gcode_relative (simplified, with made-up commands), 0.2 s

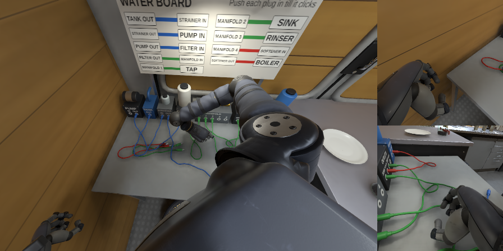R 318 -391 76, 0 -50 -86, -99 -13 8, 14, tips 18 26 106, 18 67 108, 6 44 74, -10 40 66, -21 39 60. L 368 242 152, 18 -46 -87, -93 -37 0, 14, tips 17 -27 106, 17 -67 108, 7 -43 75, -10 -40 66, -22 -39 59. Base. Head -43 54. Camera 103 -50 703, 43 -40 -81, -68 -73 0

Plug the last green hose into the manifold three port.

T1 G91 G1 X26.7 Y47.6 Z-2.2 A0.1 B-1.0 C-8.4 S14.0
T2 G91 G1 X0.0 Y0.0 Z0.0 A0.0 B0.0 C0.0 S13.8
